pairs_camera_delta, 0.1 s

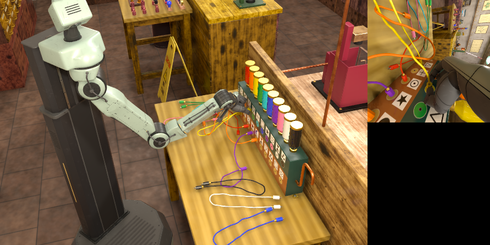R 318 -57 1994, 80 40 46, -25 -47 85, 2, tips 18 41 127, 25 69 131, 8 54 75, -14 52 67. Base. Camera 1331, -6 -79 -61

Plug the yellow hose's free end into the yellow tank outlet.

position x=+8 y=+0 z=+1 rotation rx=-0.1 ry=+0.1 rz=+0.0 grip=-2 thumb thumb_x=+7 thumb_y=+21 thumb_z=-10 index index_x=+3 index_y=-21 index_z=-14 middle middle_x=+0 middle_y=+0 middle_z=+0 ring ring_x=+0 ring_y=+0 ring_z=+0 | base forward=+0 left=+0 turn_left=+0.0
